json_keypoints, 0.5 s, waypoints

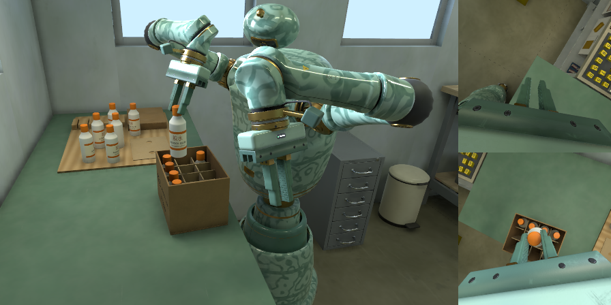R 446 44 320, 42 14 -90, 32 -95 1, 25. L 457 487 294, -1 35 -94, 100 0 -1, 16. Base. Camera 819 862 617, -50 -75 -43, -84 54 4
{"right": {"points": [395.6, 26.8, 427.5, 438.9, 64.6, 319.9, 453.4, 22.5, 320.1]}, "left": {"points": [458.4, 444.8, 406.4, 475.1, 486.8, 293.8, 439.1, 486.8, 294.2]}, "base": [0.0, 0.0, 0.000]}

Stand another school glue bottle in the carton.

{"right": {"points": [387.8, 106.7, 418.5, 429.6, 143.5, 311.7, 439.8, 126.3, 311.7]}, "left": {"points": [458.2, 444.9, 406.6, 474.9, 486.8, 294.0, 438.8, 486.8, 294.4]}, "base": [0.0, 0.2, 0.000]}
